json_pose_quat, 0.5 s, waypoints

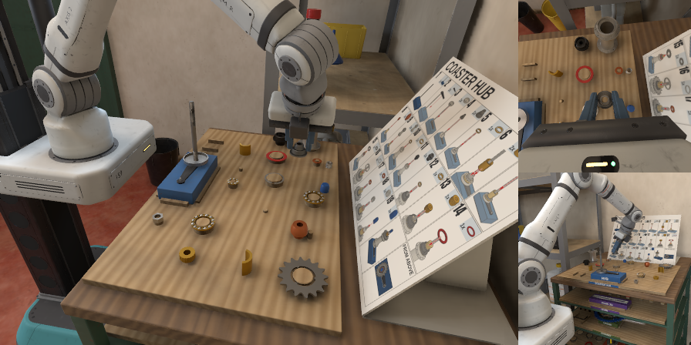R 619 -85 959, 2 50 -87, 100 -4 0, 26. Camera 618 -668 1241, -11 84 -52, 99 16 4
{"arm": {"position": [0.619, -0.085, 0.959], "rotation": [0.179, -0.698, -0.667, -0.188], "gripper": 0.026}}

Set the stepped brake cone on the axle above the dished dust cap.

{"arm": {"position": [0.456, -0.100, 1.057], "rotation": [0.181, -0.697, -0.668, -0.187], "gripper": 0.018}}
